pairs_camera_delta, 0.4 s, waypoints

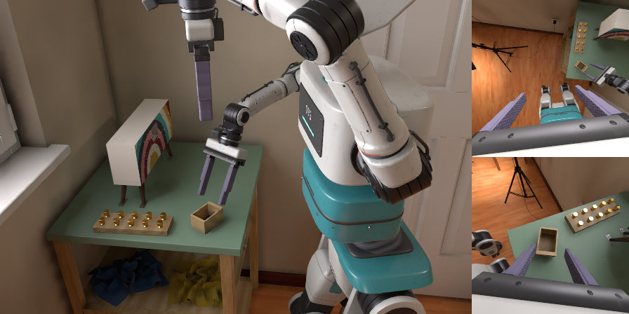R -73 119 1394, -29 95 11, -77 -30 57, 74. L -63 -115 924, 4 87 49, -11 -49 87, 128. Base. Camera 1630, -4 -87 -49

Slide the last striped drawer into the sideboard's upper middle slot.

R: position x=+5 y=+10 z=-3 rotation rx=-0.6 ry=-1.3 rz=-0.7 | L: position x=+0 y=+0 z=+0 | base forward=+0 left=+0 turn_left=+0.0
